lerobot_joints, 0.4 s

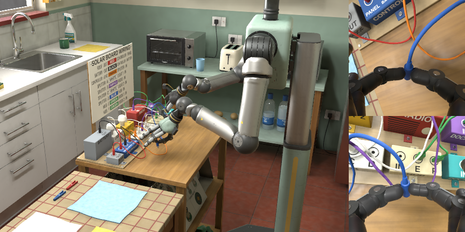R joints 23 32 -59 109 33 -84 111, 571 -176 127, 61 -21 -77, 2 -96 28, 5, tips 0 -14 129, 23 78 145, 0 10 132, -23 78 145. L joints -2 21 -33 116 23 -76 65, 508 166 92, 54 4 -84, -53 -76 -38, 6, tips 0 14 129, 23 -78 145, 0 -9 131, -23 -78 145. Torso joints 852. Base. Camera -57 1860 947, 25 -89 -37, -96 -28 1
{"right_j1.pos": 23.2, "right_j2.pos": 32.2, "right_j3.pos": -59.4, "right_j4.pos": 109.1, "right_j5.pos": 33.5, "right_j6.pos": -83.9, "right_j7.pos": 110.5, "right_grip.pos": 4, "right_thumb_x.pos": 0.0, "right_thumb_y.pos": -13.7, "right_thumb_z.pos": 128.7, "right_index_x.pos": 23.0, "right_index_y.pos": 77.8, "right_index_z.pos": 144.9, "right_middle_x.pos": 0.0, "right_middle_y.pos": 9.5, "right_middle_z.pos": 131.8, "right_ring_x.pos": -23.0, "right_ring_y.pos": 78.5, "right_ring_z.pos": 144.6, "left_j1.pos": -2.4, "left_j2.pos": 21.1, "left_j3.pos": -32.7, "left_j4.pos": 116.2, "left_j5.pos": 23.5, "left_j6.pos": -76.2, "left_j7.pos": 64.9, "left_grip.pos": 4, "left_thumb_x.pos": 0.0, "left_thumb_y.pos": 13.9, "left_thumb_z.pos": 129.0, "left_index_x.pos": 23.0, "left_index_y.pos": -77.6, "left_index_z.pos": 145.0, "left_middle_x.pos": 0.0, "left_middle_y.pos": -9.4, "left_middle_z.pos": 131.0, "left_ring_x.pos": -23.0, "left_ring_y.pos": -77.5, "left_ring_z.pos": 144.6, "t1.pos": 852.2, "forward.pos": 0.0, "left.pos": 0.0, "turn_left.pos": 0.0}

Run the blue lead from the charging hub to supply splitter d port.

{"right_j1.pos": 38.8, "right_j2.pos": 28.4, "right_j3.pos": -79.8, "right_j4.pos": 97.8, "right_j5.pos": 47.2, "right_j6.pos": -84.4, "right_j7.pos": 126.7, "right_grip.pos": 0, "right_thumb_x.pos": 0.0, "right_thumb_y.pos": -7.0, "right_thumb_z.pos": 124.6, "right_index_x.pos": 23.0, "right_index_y.pos": 77.9, "right_index_z.pos": 144.8, "right_middle_x.pos": 0.0, "right_middle_y.pos": -0.6, "right_middle_z.pos": 125.6, "right_ring_x.pos": -23.0, "right_ring_y.pos": 77.5, "right_ring_z.pos": 144.6, "left_j1.pos": -7.2, "left_j2.pos": 13.1, "left_j3.pos": -23.7, "left_j4.pos": 116.5, "left_j5.pos": 19.9, "left_j6.pos": -66.6, "left_j7.pos": 67.8, "left_grip.pos": 0, "left_thumb_x.pos": 0.0, "left_thumb_y.pos": 7.7, "left_thumb_z.pos": 125.1, "left_index_x.pos": 23.0, "left_index_y.pos": -77.3, "left_index_z.pos": 144.8, "left_middle_x.pos": 0.0, "left_middle_y.pos": -0.2, "left_middle_z.pos": 125.8, "left_ring_x.pos": -23.0, "left_ring_y.pos": -77.6, "left_ring_z.pos": 144.5, "t1.pos": 852.2, "forward.pos": 0.0, "left.pos": 0.0, "turn_left.pos": 0.0}
